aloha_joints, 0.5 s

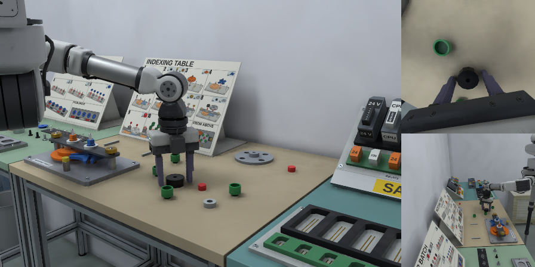R joints -65 100 101 126 89 75 63, 627 22 16, 0 0 -100, 84 -54 0, 60. Torso joints 597. Base. Camera -24 -594 368, 75 61 -26, 63 -78 -2
[-1.131, 1.737, 1.769, 2.202, 1.551, 1.312, 1.095, 0.54, 0.597, 0.000, 0.000, 0.000]

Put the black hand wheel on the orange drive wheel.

[-1.131, 1.737, 1.769, 2.202, 1.551, 1.312, 1.095, 0.31, 0.597, 0.000, 0.000, 0.000]
